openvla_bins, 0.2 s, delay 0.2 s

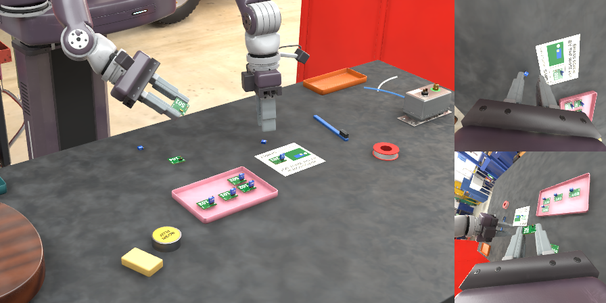R -96 -86 1394, 83 54 16, -46 81 -36, 24. L 83 -62 1532, 6 91 40, 20 38 -90, 28. Camera 1585, 2 -88 -48

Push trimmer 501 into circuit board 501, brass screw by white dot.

128 128 128 128 128 128 0 128 134 131 130 141 135 76
